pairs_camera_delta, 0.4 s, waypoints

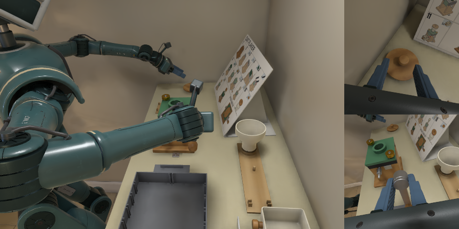R 56 18 740, 14 0 99, 99 -2 -14, 25. L 48 -204 1340, 82 39 41, 17 51 -84, 46. Base. Camera 618, -8 -85 -52

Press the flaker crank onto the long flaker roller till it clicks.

R: position x=-69 y=+34 z=+86 rotation rx=+15.8 ry=-0.1 rz=-2.2 grip=-25 | L: position x=+0 y=+0 z=+0
